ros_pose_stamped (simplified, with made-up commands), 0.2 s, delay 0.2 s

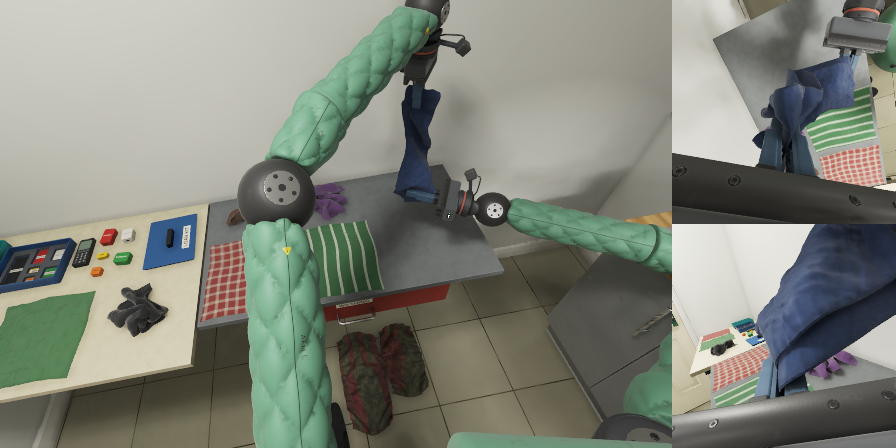R 746 -190 989, 59 81 6, 81 -59 0, 4. L 851 -236 1187, 6 -5 -100, -75 66 -8, 6. Base. Camera 145 148 1645, 64 -13 -75, -28 -96 -7
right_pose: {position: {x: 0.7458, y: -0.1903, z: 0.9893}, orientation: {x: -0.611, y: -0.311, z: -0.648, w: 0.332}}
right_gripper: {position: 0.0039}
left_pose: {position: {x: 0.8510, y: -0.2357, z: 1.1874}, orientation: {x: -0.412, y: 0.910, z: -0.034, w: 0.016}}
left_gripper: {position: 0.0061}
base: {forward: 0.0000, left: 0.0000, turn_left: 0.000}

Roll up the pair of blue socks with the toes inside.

right_pose: {position: {x: 0.7457, y: -0.1903, z: 0.9894}, orientation: {x: -0.611, y: -0.311, z: -0.648, w: 0.332}}
right_gripper: {position: 0.0000}
left_pose: {position: {x: 0.8772, y: -0.2474, z: 1.1551}, orientation: {x: -0.520, y: 0.852, z: -0.052, w: 0.034}}
left_gripper: {position: 0.0043}
